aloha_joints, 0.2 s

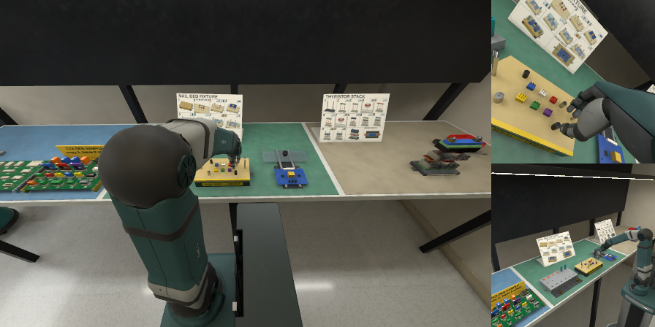R joints 102 4 123 16 0, -27 -473 123, 0 0 -100, -21 -98 1, 24, tips 15 27 124, 22 67 126, 4 66 125. Torso joints 609. Base. Head -92 43. Camera -62 90 648, -2 -73 -68, -100 3 0
[1.785, 0.063, 2.143, 0.285, -0.001, 0.25, 0.015, 0.027, 0.124, 0.022, 0.067, 0.126, 0.004, 0.066, 0.125, 0.609, 0.000, 0.000, 0.000, -1.600, 0.752]

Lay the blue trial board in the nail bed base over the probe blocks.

[1.768, 0.045, 2.085, 0.370, -0.003, 0.25, 0.015, 0.027, 0.124, 0.021, 0.067, 0.126, 0.004, 0.065, 0.125, 0.609, 0.000, 0.000, 0.000, -1.599, 0.752]
